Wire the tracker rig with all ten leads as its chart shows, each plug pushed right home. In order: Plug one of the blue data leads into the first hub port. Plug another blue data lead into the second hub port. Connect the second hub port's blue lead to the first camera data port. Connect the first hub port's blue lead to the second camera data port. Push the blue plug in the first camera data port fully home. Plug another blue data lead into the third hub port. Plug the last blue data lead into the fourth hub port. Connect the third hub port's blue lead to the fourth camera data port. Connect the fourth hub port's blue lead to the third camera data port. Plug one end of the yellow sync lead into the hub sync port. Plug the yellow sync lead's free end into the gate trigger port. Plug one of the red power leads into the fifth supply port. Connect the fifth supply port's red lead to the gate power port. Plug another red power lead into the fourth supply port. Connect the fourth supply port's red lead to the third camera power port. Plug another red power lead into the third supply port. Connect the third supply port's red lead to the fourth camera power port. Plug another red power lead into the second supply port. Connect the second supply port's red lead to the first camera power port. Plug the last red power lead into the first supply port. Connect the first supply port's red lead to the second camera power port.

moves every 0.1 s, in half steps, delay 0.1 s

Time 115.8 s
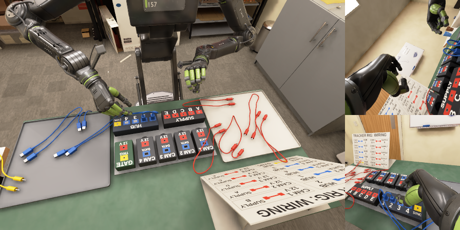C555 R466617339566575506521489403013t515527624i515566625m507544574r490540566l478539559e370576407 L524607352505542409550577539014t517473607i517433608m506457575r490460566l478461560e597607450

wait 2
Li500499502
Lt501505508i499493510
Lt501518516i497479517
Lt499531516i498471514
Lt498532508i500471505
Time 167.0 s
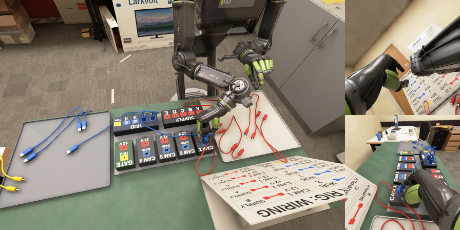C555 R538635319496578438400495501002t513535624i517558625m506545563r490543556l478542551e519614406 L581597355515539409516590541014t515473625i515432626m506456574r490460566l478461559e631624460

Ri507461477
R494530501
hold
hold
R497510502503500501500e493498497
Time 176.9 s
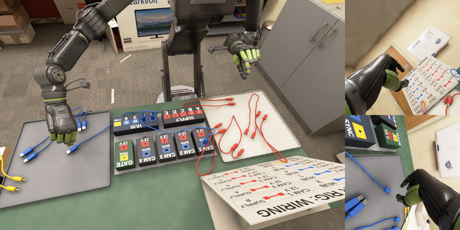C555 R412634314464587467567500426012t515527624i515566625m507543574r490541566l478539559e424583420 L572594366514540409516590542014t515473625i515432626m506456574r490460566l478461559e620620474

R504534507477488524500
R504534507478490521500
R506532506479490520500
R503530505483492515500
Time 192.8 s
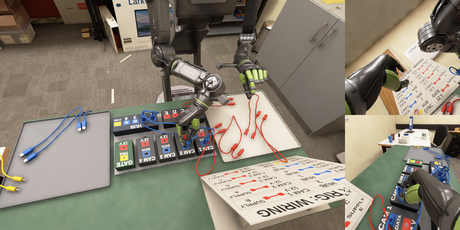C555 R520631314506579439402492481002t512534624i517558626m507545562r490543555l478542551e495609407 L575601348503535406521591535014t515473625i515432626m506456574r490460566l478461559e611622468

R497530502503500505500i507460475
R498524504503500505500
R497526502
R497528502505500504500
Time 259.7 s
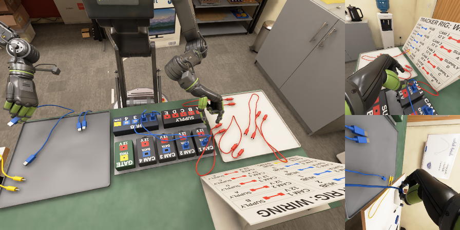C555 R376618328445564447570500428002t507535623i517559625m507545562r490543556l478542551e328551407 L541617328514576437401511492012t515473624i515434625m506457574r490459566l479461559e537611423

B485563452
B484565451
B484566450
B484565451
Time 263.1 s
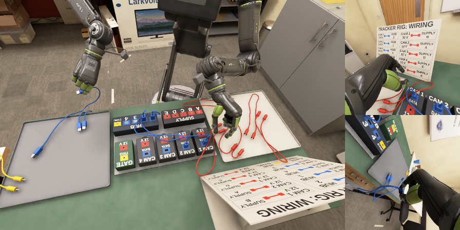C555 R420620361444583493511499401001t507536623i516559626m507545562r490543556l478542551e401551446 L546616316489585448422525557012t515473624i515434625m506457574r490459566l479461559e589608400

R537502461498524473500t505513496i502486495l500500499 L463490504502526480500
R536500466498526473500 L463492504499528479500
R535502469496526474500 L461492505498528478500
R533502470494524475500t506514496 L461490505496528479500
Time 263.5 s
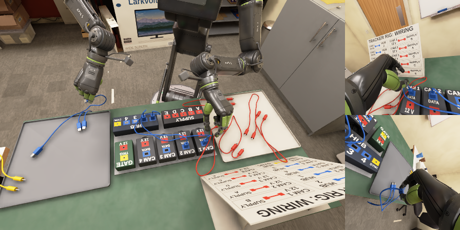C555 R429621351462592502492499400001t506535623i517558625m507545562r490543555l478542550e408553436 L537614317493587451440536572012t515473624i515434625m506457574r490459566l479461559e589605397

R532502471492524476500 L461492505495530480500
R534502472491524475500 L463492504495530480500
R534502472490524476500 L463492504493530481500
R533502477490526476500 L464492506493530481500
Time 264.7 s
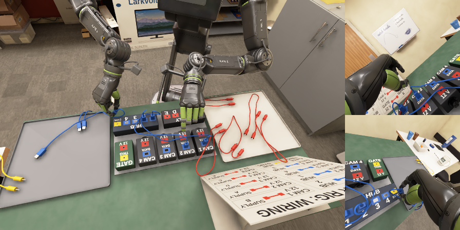C555 R453625340512598483434495425001t506535623i517559625m507545562r490543555l478542550e418567428 L512610318493577437517564575012t515473624i515434625m506457574r490459566l479461559e594598391

R534506502482528486500 L468494506484530489500
R534506502482528486500 L468492506484532489500
R532506502481528488500e521524492 L470494505482532490500e514482489
R533506501481528488500 L470494505483532492500
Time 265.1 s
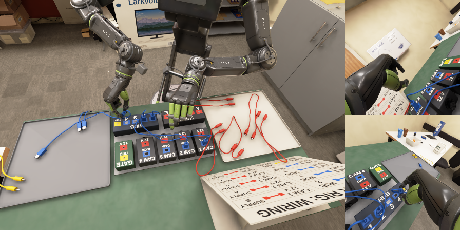C555 R460626339518594469420495440001t506535623i517559625m507545562r490543555l478542550e421572427 L505609319486571431537569563012t515473624i515434625m506457574r490459566l479461559e596596390

R533506503479528489500 L470494505483532492500
R528504506478528490500 L470494505481532493500
R520504509478526490500 L470494505482532494500
R512504509479526492500 L470492505483530496500
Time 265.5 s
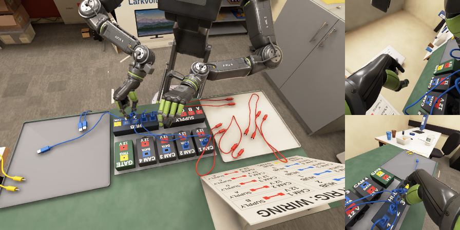C555 R467627339517584449408495461001t506535623i517559625m507545562r490543555l478542550e427580426 L497608319471561427556573539012t515473624i515434625m506457574r490459566l479461559e598593388

R509504511480526494500 L473494505483528496500
R508502509483520496500 L479496504486524497500
R504500507489514497500e514508496 L486496504492516498500
L492496503496508500500
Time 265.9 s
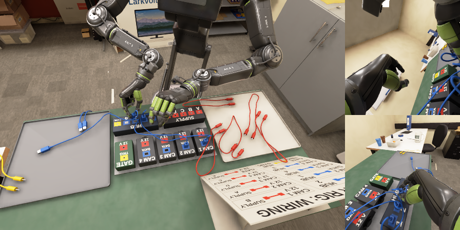C555 R468628340511577437403495476001t506535623i517559625m507545562r490543555l478542550e431585426 L491607320460555427564574520012t515473624i515434625m506457574r490459566l479461559e598594388

hold
hold
hold
hold
Rt506511497i501489496
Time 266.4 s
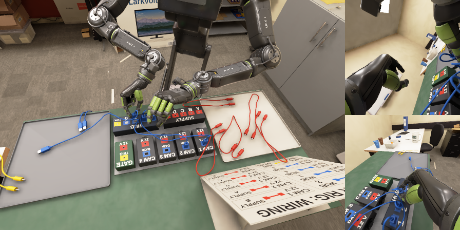C555 R469628340510575435402495479001t506535623i517559625m507545562r490543555l478542550e432584426 L490607320457553427564575517012t515473624i515434625m506457574r490459566l479461559e597594389

Rt507509498i501491497
Rt506508498i500492497
Rt505507499i500493498m500500501r500500501l501500501
Rr500499501
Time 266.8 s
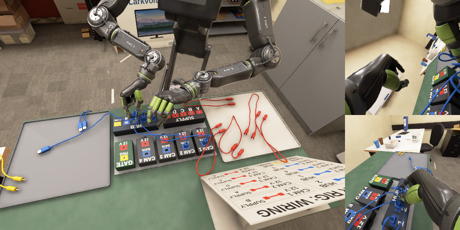C555 R469628340510575435402495479003t509534624i516559626m507545562r490543555l478542550e431584426 L490607320457553427564575517012t515473624i515434625m506457574r490459566l479461559e597594389

Ri501493498m500500502
Rt503510497i502490497
hold
Rt502511497m500500499
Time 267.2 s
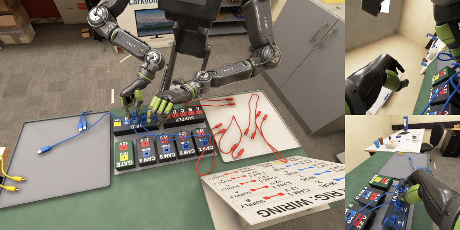C555 R469628340510575435402495479003t510534624i516560626m507545564r490543556l478542551e431584426 L490607320457553427564575517012t515473624i515434625m506457574r490459566l479461559e597594389

Rt502510497r500501499
hold
hold
L507498512501494502500
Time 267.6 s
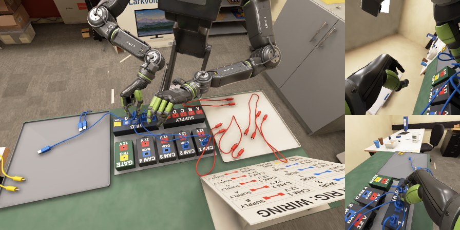C555 R469628340510575435402495479003t510535624i516560626m507545563r490543556l478542551e431584426 L490607320457553427564575517012t515473624i515434625m506457574r490459566l479461559e597594389

L516500523504488502500e513496502
L528502537508478502500e519500507
L538502547510470505500e519514519
L544508555511466507500
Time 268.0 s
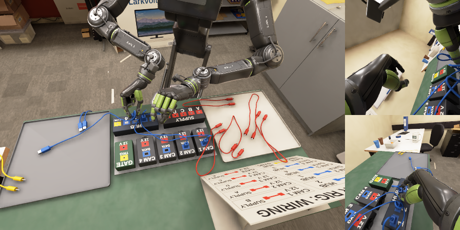C555 R469628340510575435402495479003t510535624i516560626m507545563r490543556l478542551e431584426 L494607324463555425561575525012t515473624i515434625m506457574r490459566l479461559e600594390

L544508555511466507500
L543506554511466507500
L544506553510464508500e497532533
L545506554510464508500
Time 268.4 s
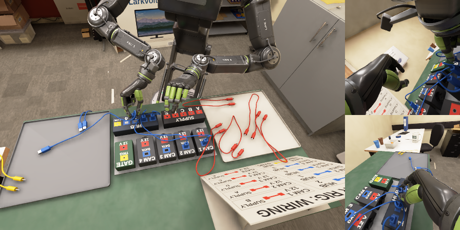C555 R469628340510575435402495479003t510535624i516560626m507545563r490543556l478542551e431584426 L504609336479560423548575546012t515473624i515434625m506457574r490459566l479461559e603601397

L544508555511464510500
L544508553509464511500
L540506550506468510500
L532504541505474509500
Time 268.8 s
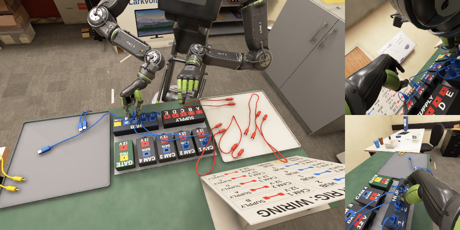C555 R469628340510575435402495479003t510535624i516560626m507545563r490543556l478542551e431585426 L516612348496566425525573563012t515473624i515434625m506457574r490459566l479461559e601610408

L521502527503482505500e490514518
L511500514501490502500e493504504
hold
R501498502
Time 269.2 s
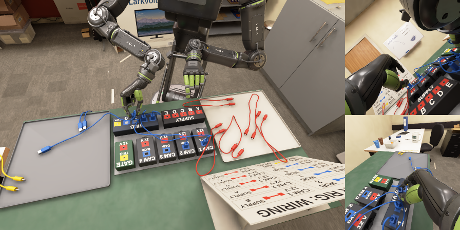C555 R468628340510575435402495479003t510535624i516560626m507545563r490543556l478542551e432584426 L520612353501567426516573567012t515473624i515434625m506457574r490459566l479461559e600612411

hold
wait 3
L498498501
hold
hold
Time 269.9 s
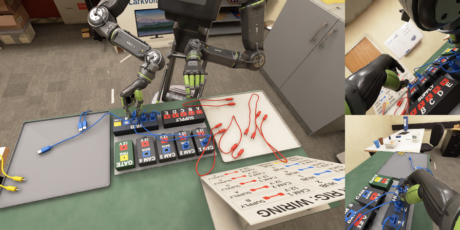C555 R469628340510575435402495479003t510535624i516560626m507545563r490543556l478542551e432584426 L520612353502567426516573567012t515473624i515434625m506457574r490459566l479461559e599612411

hold
R500498500510500501500
R499498498520502502500
R501498497524502501500
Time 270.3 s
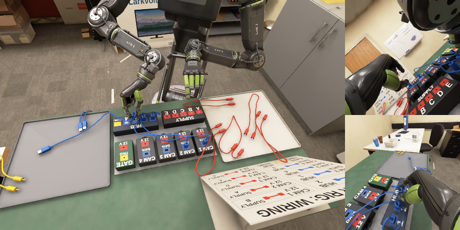C555 R468628340509579439402495479003t510535624i516560626m507545563r490543556l478542551e432584425 L520612353502567426516573567012t515473624i515434625m506457574r490459566l479461559e599612411

R501498497522500501500
R500498500514500500500
hold
hold
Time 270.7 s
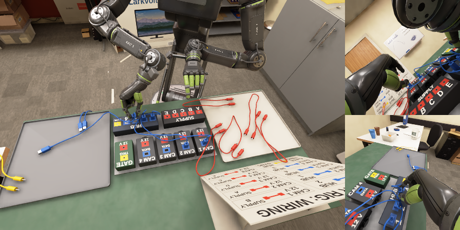C555 R468628340508586450402497480003t510535624i516560626m507545563r490543556l478542551e435582422 L520612353502567426516573567012t515473624i515434625m506457574r490459566l479461559e599612411

hold
hold
hold
R498498501
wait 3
R500500504483500496500
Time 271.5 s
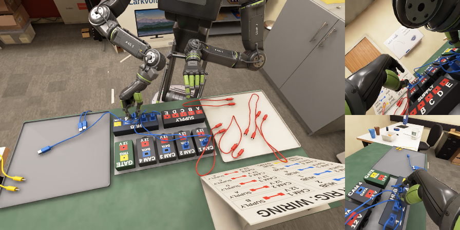C555 R468629340508586450402497480003t510535624i516560626m507545563r490543556l478542551e435582422 L520612353502567426516573567012t515473624i515434625m506457574r490459566l479461559e599612411

R500502507470500493500
R498504508464498492500t502511497i501488496e477520531
R498504508466498491500t502509497i501489496
R499502506479500492500e491522524
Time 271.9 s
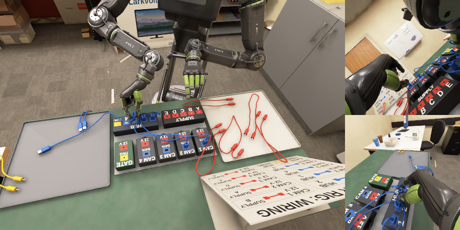C555 R468629340513573433402498479003t510535624i516560626m507545563r490543556l478542551e431585427 L520612353502567426516573567012t515473624i515434625m506457574r490459566l479461559e599612411

R499500503492500498500
hold
R501498502
hold
R501498502506500501500
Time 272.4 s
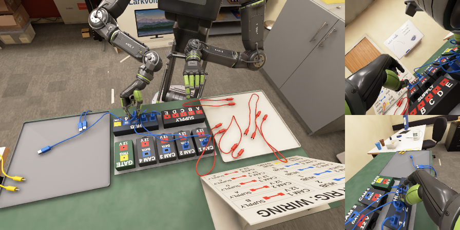C555 R468629340515568428402499479003t509534624i516559625m507545563r490543556l478542551e430588430 L520613353502567426516573567012t515473624i515434625m506457574r490459566l479461559e599612411

R501498502511500503500
R502496499519500507500
R502498496525502510500
R504498495526500512500
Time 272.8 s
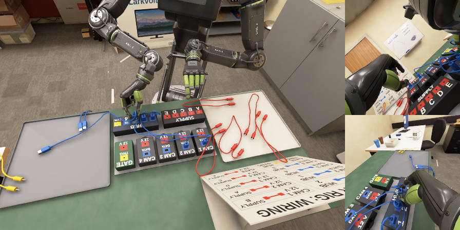C555 R468629340512574434402498479003t509534624i516559625m507545563r490543556l478542551e431587428 L520612353502567426516573567012t515473624i515434625m506457574r490459566l479461559e599612411

R502500499523500511500
R501502502515500509500
R501504502509500506500
R499508503
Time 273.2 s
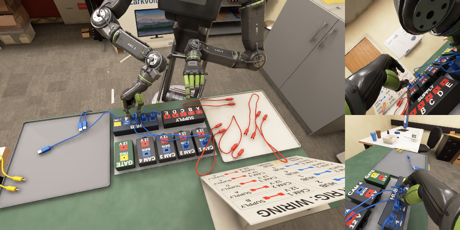C555 R469630340506585447403493479003t509534624i516559625m507545563r490543556l478542551e436584423 L520612353502567426516573567012t515473624i515434625m506457574r490459566l479461559e599612411

R501508502501500502500
R502508503
R500508504501500502500t503513496i502489496
Rt503516495i502487495
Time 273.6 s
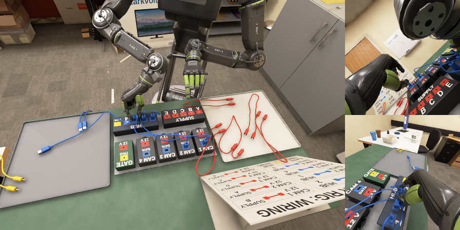C555 R469631340504586449403491479003t510534624i516559625m507545563r490543556l478542551e437585423 L520612353502567426516573567012t515473624i515434625m506457574r490459566l479461559e599612411

Rt503518495i502485495
Rt502519494i502483494
Rt503521493i503480493
Ri503478491
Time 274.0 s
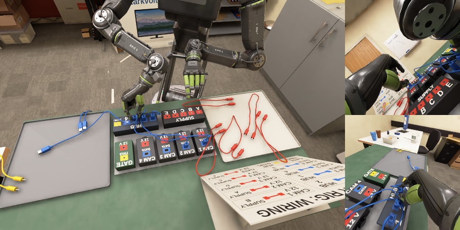C555 R469631340503586449403491479002t510535624i517560626m507545563r490543556l478542551e437585423 L520612353502567426516573567012t515473624i515434625m506457574r490459566l479461559e599612411

R498508504t505531485i504468483r499500500
R498510504t507537480i503464478
R496514505499502503500t508538480i503463478
R494518506500502504500i505463477
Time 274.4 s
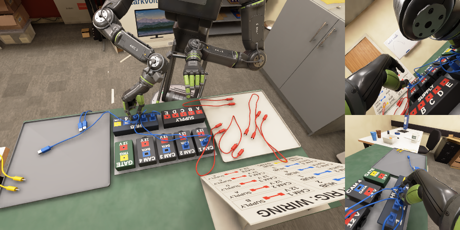C555 R469632340503586449403491479000t503538622i518557625m507545563r490543556l478542551e438585422 L520612353502567426516573567012t515473624i515434625m506457574r490459566l479461559e599612411

R497520507503500505500t520534483
R500512504500500504500t522517494i503488492
R502510503499500506500t511506499i499508508l500500499
R502510503t509507498i498508508
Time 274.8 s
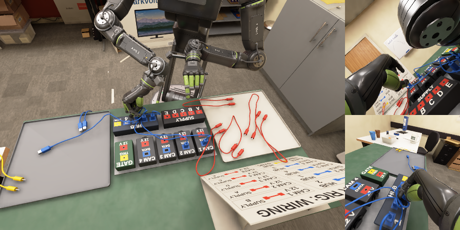C555 R468635340500586449403488479000t509560613i522524606m507547562r489543556l478542551e439586423 L520613353502567426516573567012t515473624i515434625m506457574r490459566l479461559e599612411

R502510503500500504500t508506498e506498494
R500514504501500506500t507507497i499503503m500498499
R498514504t507509495i500500501m500498499
R496514505t507511493i500500501
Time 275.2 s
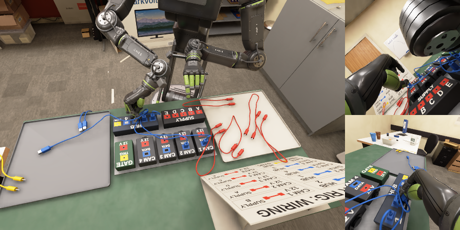C555 R469637341497586449404484479000t511560614i522526609m506547564r489543556l478541550e440586422 L520612353502567426516573567012t515473624i515434625m506457574r490459566l479461559e599612411

R499512506501500502500i500501501
Rt506510494
hold
hold
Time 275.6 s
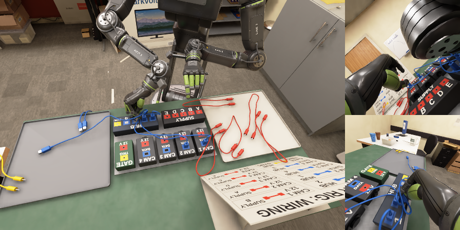C555 R469637341496586449404484479000t512561613i522525608m506547563r489543556l478541550e440586422 L520612353502567426516573567012t515473624i515434625m506457574r490459566l479461559e599612411

hold
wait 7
R499500503
R500492500500500500500
R499492498m500498500
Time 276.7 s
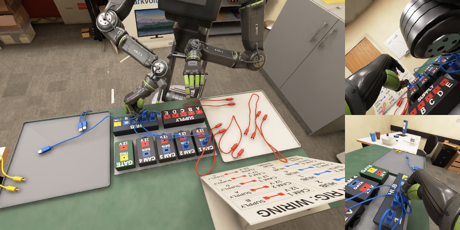C555 R469637341497586449404484479000t512561613i522526610m506548563r489543556l478541550e440586422 L520613353502567426516573567012t515473624i515434625m506457574r490459566l479461559e599612411

R498494501t506507497i499502502
Rt505501501i498507505r500500499l500501500
Rt504475511i495525515m500496511r501497508l501498508
Rt504477511i496524515r501497510l501497509
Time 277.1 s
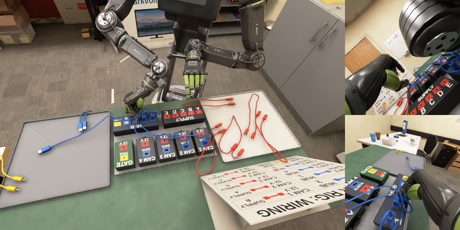C555 R469636340497586449404484479000t511559615i521528611m506547564r489543556l478542550e440586422 L520612353502567426516573567012t515473624i515434625m506457574r490459566l479461559e599612411

Rt504480509i496521513
Rt505486506i497515508
Rt505489505i498512506
R499510506t505490505
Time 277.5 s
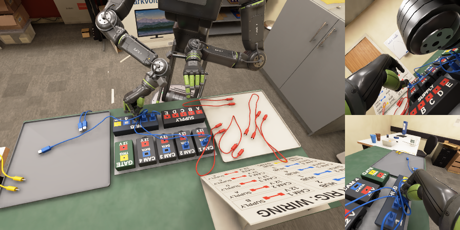C555 R469635340496586448404484479000t510551620i519536620m506544574r490540566l479539559e440586421 L520612353502567426516573567012t515473624i515434625m506457574r490459566l479461559e599612411

Rt506492504
Rt506495504
Rt506496504
hold
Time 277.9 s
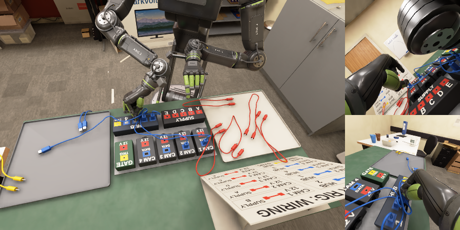C555 R468635340496586448404483479000t508551621i519538621m506544575r490540566l479539559e440586421 L520612353502567426516573567012t515473624i515434625m506457574r490459566l479461559e599612411

R501504506t507497503i499507503
R501500506501500497500t509510496i502492496m500499498r500500499l500501499
R500492504501500494500t511526486i505478485m500499497r500500497l501500497
R499484503500500493500t513535478i507471477m500499497
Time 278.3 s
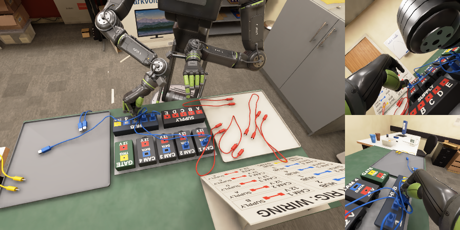C555 R468635340497586449403485479000t507551622i519539621m506546574r490540565l479539559e439586422 L520612353502567426516573567012t515473624i515434625m506457574r490459566l479461559e599612411

R500476500499498491500t512529483i506477482m500500497r500500497l501501497
R500474500500498493500t513529483i505480484m500500497r500500497l501501497
R498474501500500493500t512526484i503487489m500500497
R498478501499500494500i503488490m500500497r500500497l500500498
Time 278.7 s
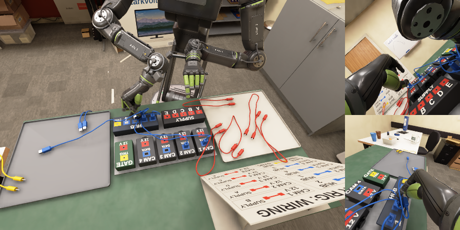C555 R469630340503586449403490479000t507558619i521527613m506548572r491540561l479540555e437584422 L520612353502567426516573567012t515473624i515434625m506457574r490459566l479461559e599612411

R500484500500500496500i503487489r499500497l500500498
R500490500t511523486m500499497l500500498
R500494500499500498500r500501498l500501498
hold
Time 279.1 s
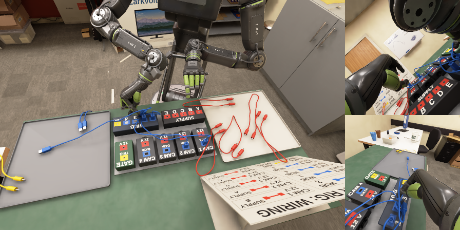C555 R469627340505586449403493479000t508561617i521527614m506551571r490540558l479540552e436583422 L520612353502567426516573567012t515473624i515434625m506457574r490459566l479461559e599612411

R499498503r500501499l500501499
Rr499501499l500501499
Rt510521487r499501499
Rr500501499
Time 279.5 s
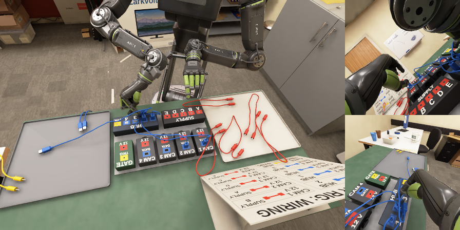C555 R469627340505586449403493479000t509562617i521527614m506551571r490542556l478542551e435583423 L520612353502567426516573567012t515473624i515434625m506457574r490459566l479461559e599612411

Rr500502499
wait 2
R497496507t508521487i503488490m500499498
R493494511t507509494i500499498m500498499r500499502l500499501e489492502
R489490516t504486505i496521509m500497500r500499504l501499503
R485484521t502469508i494536512m500495501r500496507l501498507
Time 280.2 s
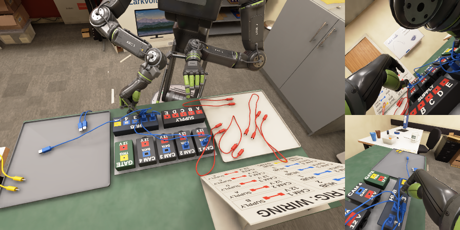C555 R468627341505586449403493479000t509562616i521526613m506552571r490543556l478541551e434583423 L520612353502567426516573567012t515473624i515434625m506457574r490459566l479461559e599612411

R481480523t501468508i494537512m501493502r500498508l500499505
R480474522l500499503
R477462516t503487502l500500502
R475450513t505495500
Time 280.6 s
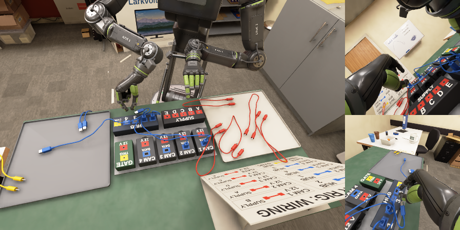C555 R463622345506585448403493479007t510531624i515563625m506544574r490540565l478539557e427580426 L520612353502567426516573567012t515473624i515434625m506457574r490459566l479461559e599612411

R473444510r500500501l500500502
R475446509e474468504
R481458507i500501500e482474502
R489472505
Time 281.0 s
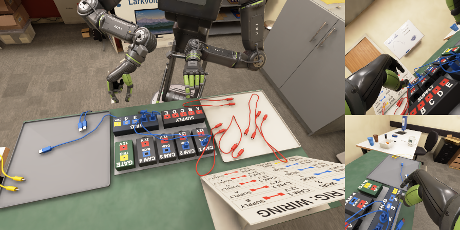C555 R458612347505586448402493479011t515528624i515564625m507544574r490540566l478539559e423576428 L520612353502567426516573567012t515473624i515434625m506457574r490459566l479461559e599612411

R495486503
R499494503
hold
hold
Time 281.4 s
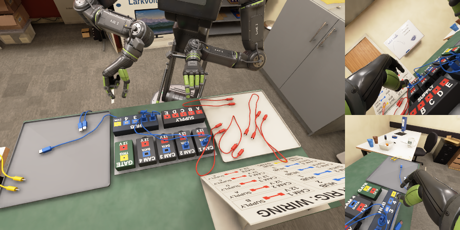C555 R457609348505586449402493479011t515528624i515565625m507544574r490540566l478539559e421574428 L520612353502567426516573567012t515473624i515434625m506457574r490459566l479461559e599612411

hold
B500499501
B500494507
B501484518
L498498504500500500500 B502472532
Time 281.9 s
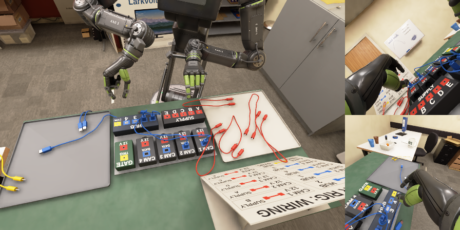C555 R458609346506586449403493476011t515528624i515565625m507544574r490540566l478539559e420574426 L521613354503567426514573567012t515473624i515434625m506457574r490459566l479461559e598612413

B503461544
B503452554
B504446562
B505442567
